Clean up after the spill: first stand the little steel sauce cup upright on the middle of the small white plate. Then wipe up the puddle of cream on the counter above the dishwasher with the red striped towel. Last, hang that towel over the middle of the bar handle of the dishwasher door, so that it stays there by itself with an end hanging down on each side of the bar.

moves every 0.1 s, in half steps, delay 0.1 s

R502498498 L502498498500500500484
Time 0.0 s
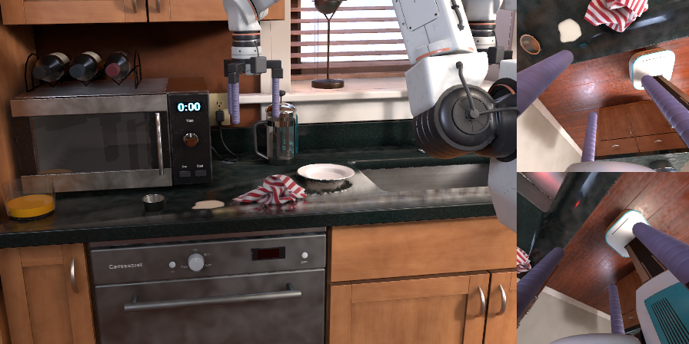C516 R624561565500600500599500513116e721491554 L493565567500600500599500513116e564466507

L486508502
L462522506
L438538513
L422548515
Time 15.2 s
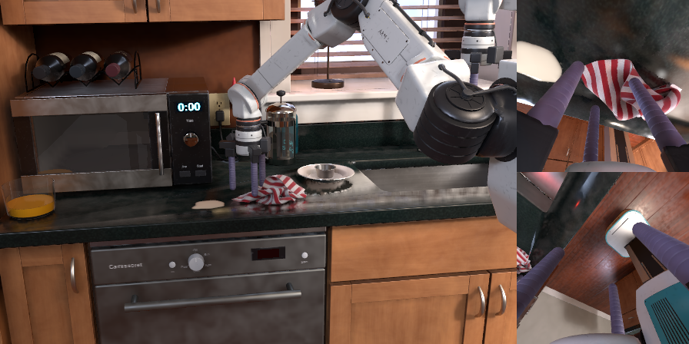C516 R624561566500600500599500513116e721491554 L493622597500600499570500572080e555502544

L502516498
L502502498
hold
hold
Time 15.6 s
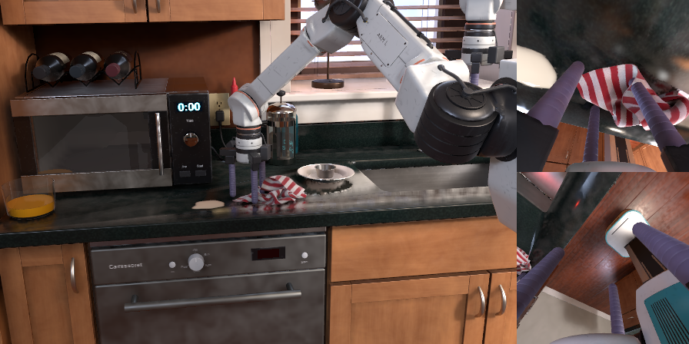C516 R624561565500600500599500513116e721491554 L493624597500600500570500572079e555504545

L502498498500500502460
L502498498500500502460
L502498498500500500460
L502500498500500500490
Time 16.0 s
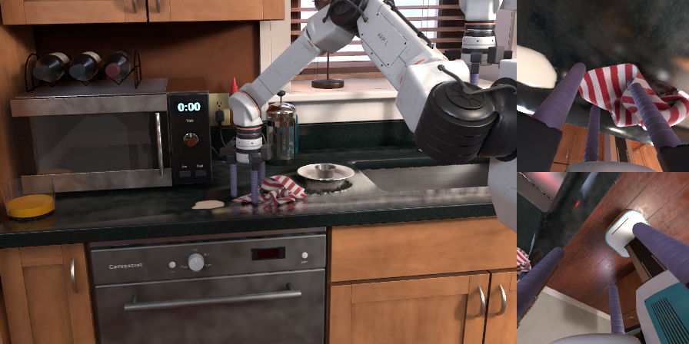C516 R624561565500600500599500513116e721491554 L493624597500600500570500572063e555504545

L500500498502500500490
L502500498502500500490
L502502498500500502490
L502502498500500502490
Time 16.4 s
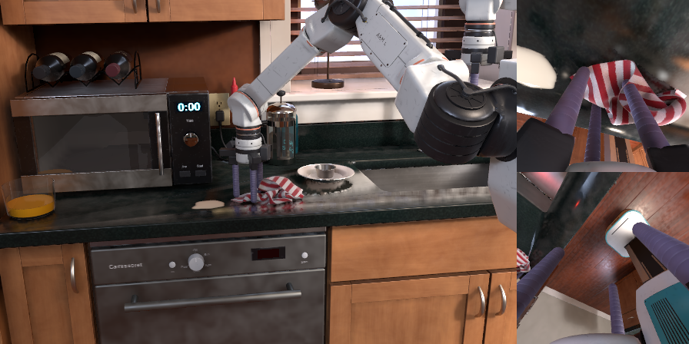C516 R624561565500600500599500513116e721491554 L493625597501600500570499572055e554503545

L502504498500500502490
L500504498500500502490
L500502498500500502490
L500504498500500500490
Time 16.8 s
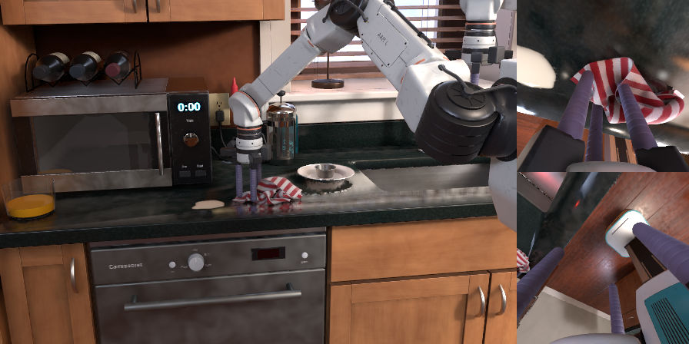C516 R624561565500600500599500513116e721491554 L493625597500600500570500571035e555504545

L500504498500500500490
L500504498500500502490
L500504498500500502490
L500504498500500502490
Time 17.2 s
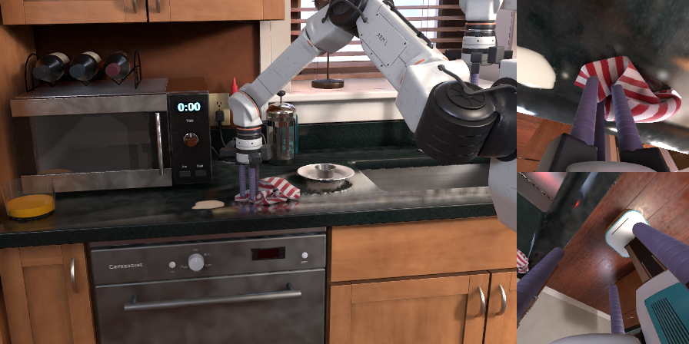C516 R624561565500600500599500513116e721491554 L493625597500600500570500571016e554504545

L500504496500500502492
L500504496500498502492
L500504498500498500495
L500504496500500500495
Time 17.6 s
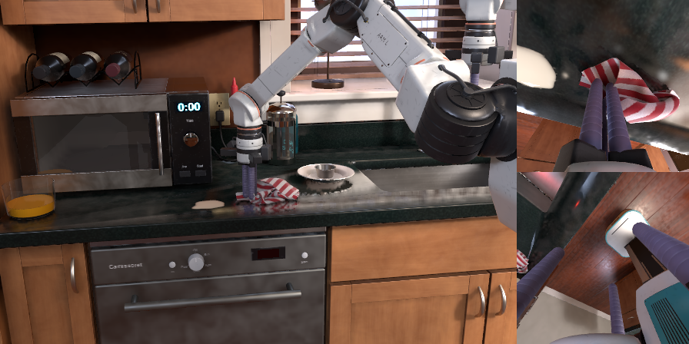C516 R624561565500600500599500513116e721491554 L493625597500600500570500572009e555504545

L500504496500500502495
hold
L500504498500500500500
hold
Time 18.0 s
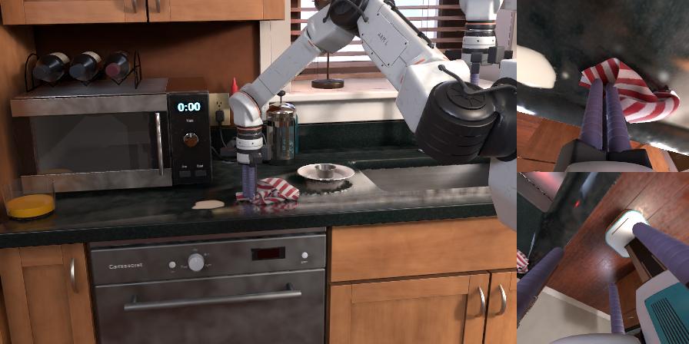C516 R624561565500600500599500513116e721491554 L493625597500600500570500572009e555504545

hold
hold
hold
L500480496
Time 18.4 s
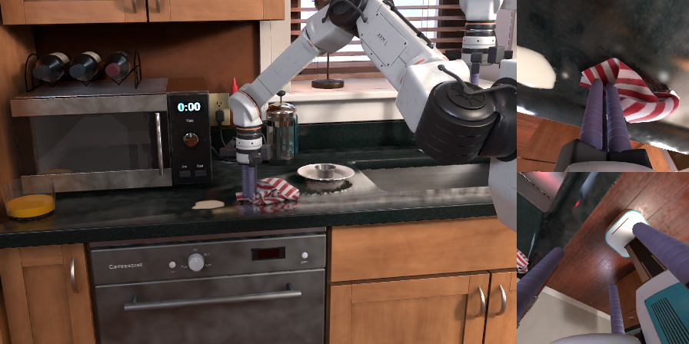C516 R624561565500600500599500513116e721491554 L493625597500600500570500572009e554504545

L500452496
L504422498
L512402496
L522396494498502502500e532458478
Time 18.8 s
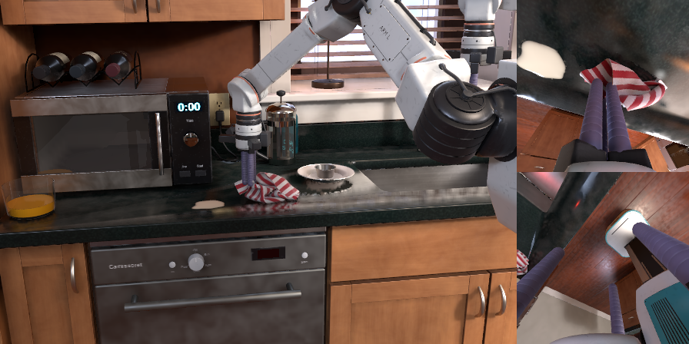C516 R624561565500600500599500513116e721491554 L494610597500600501570500572009e558495540

L530398494498504500500e538460478
L538402496498506500500
L542404496498508500500
R502500498 L544406493500506498500
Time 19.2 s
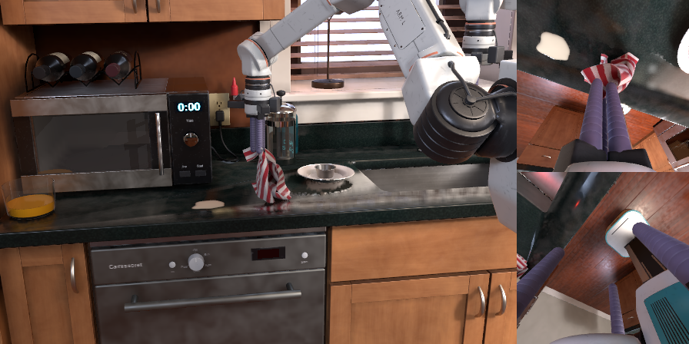C516 R624561565500600500599500513116e721491554 L500590596499600500572501569009e565487535

L546406493500506498500
L546408493498506500500e534470474
L544412493498506500500e532476476
L538426496500506498500e522482480
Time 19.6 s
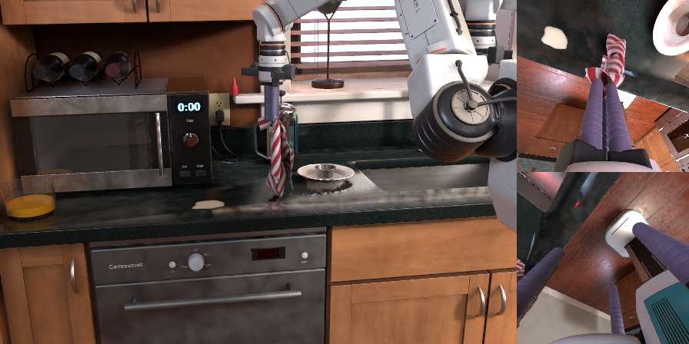C516 R624561565500600500599500513116e721491554 L511568595499600500576501565009e575475525

L528442496500504498500
L516466496
hold
hold
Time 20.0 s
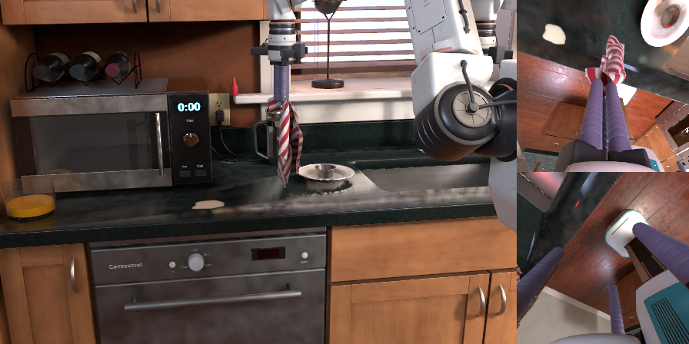C516 R624561565500600500599500513116e721491554 L514560595499600500577500564009e578473522

hold
hold
hold
hold
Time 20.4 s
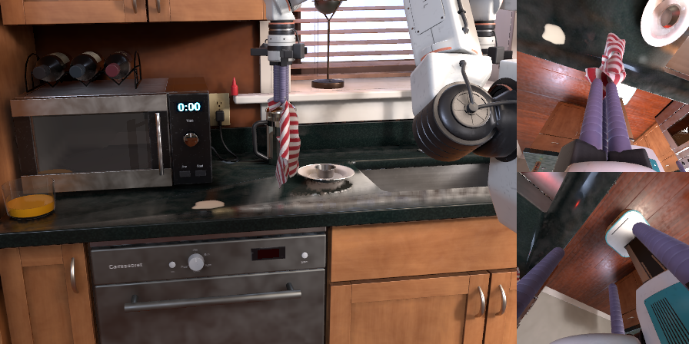C516 R624561565500600500599500513116e721491554 L514560595500600500577500564009e578473522

hold
hold
hold
hold
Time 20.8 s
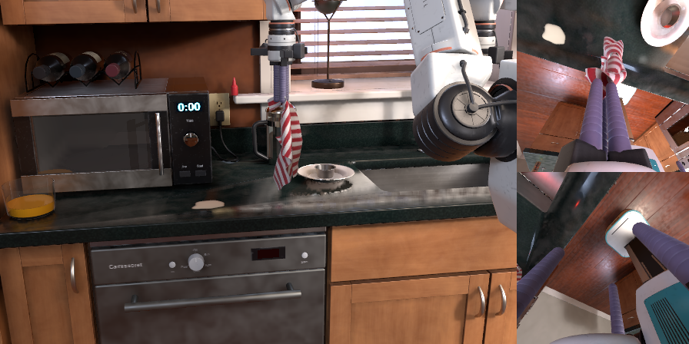C516 R624561565500600500599500513116e721491554 L514560595500600500577500564009e578473522

hold
hold
hold
hold
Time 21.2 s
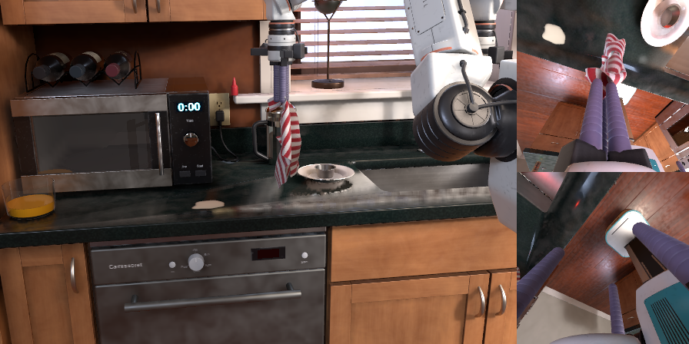C516 R624561565500600500599500513116e721491554 L514560595500600500577500564009e578473522

hold
hold
hold
hold
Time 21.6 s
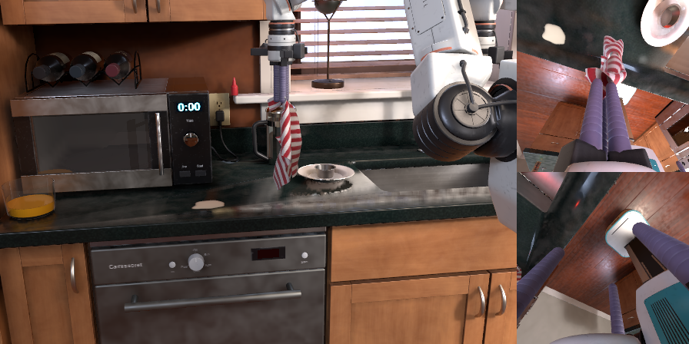C516 R624561565500600500599500513116e721491554 L514560595500600500577500564009e578473522

hold
hold
hold
hold
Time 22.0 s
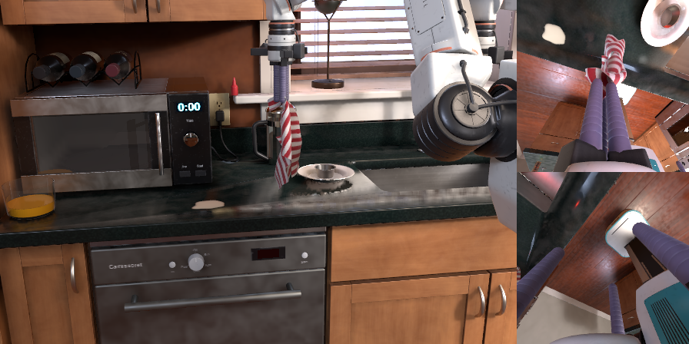C516 R624561565500600500599500513116e721491554 L514560595500600500577500564009e578473522

hold
L482518496500502500500
L458540492
L442556491500502500500
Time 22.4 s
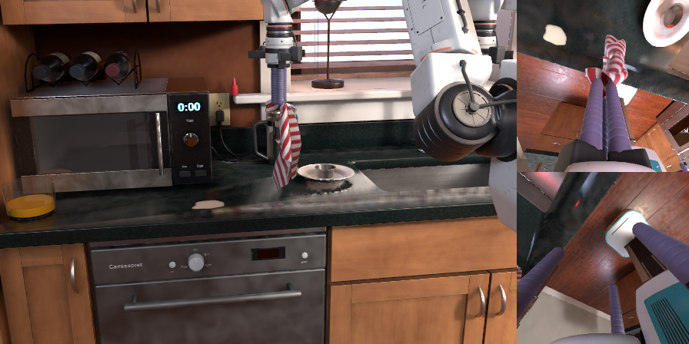C516 R624561565500600500599500513116e721491554 L511563594500600500577500563009e576474522

L432564489
L430568487502502502500
L432568487502504502500
L432568487e446542529
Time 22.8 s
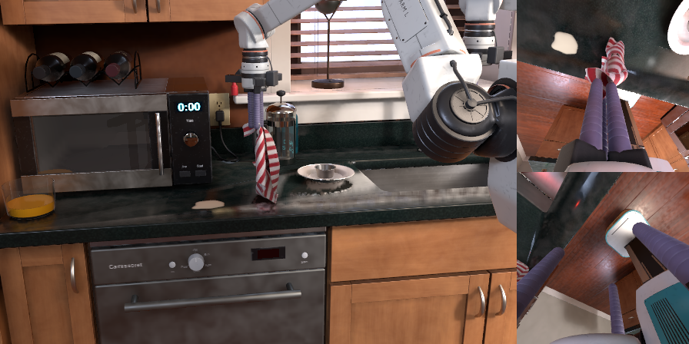C516 R624561565500600500599500513116e721491554 L494580592500600500579500562009e561481528

L432568487502502502500e446546529
L432568489502504502500e442550525
L432566489500504502500
L432566489
